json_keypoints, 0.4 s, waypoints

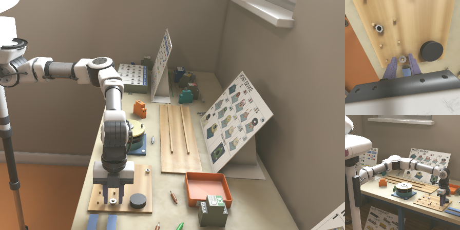R 654 -450 30, 0 0 -100, 100 3 0, 31. Base. Camera 692 -1167 684, 13 88 -45, 99 -9 11
{"arm": {"points": [653.5, -449.9, 149.9, 628.6, -450.5, 29.8, 679.5, -449.1, 30.0]}, "base": [0.0, 0.0, 0.000]}

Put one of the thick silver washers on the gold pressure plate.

{"arm": {"points": [654.5, -449.7, 149.9, 635.1, -450.3, 30.0, 672.9, -449.3, 29.8]}, "base": [0.0, 0.1, 0.000]}
